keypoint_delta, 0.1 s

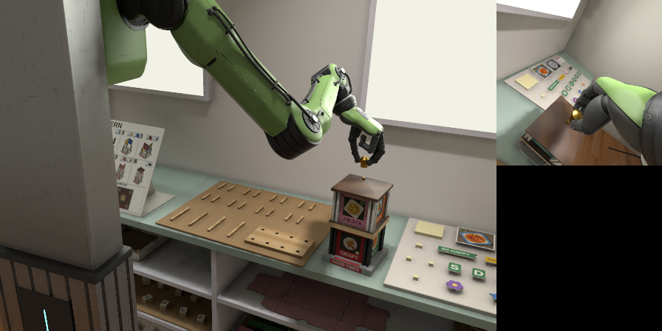R 306 392 1102, 1 100 -2, 92 -2 -40, 16, tips 15 30 124, 23 62 125, 6 60 125, -10 43 56. Base. Camera 685, 0 35 94, 100 -1 0

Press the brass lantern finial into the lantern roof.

R500502499514500495487500507t501513497i499492498m500493497r500500500 B500500500
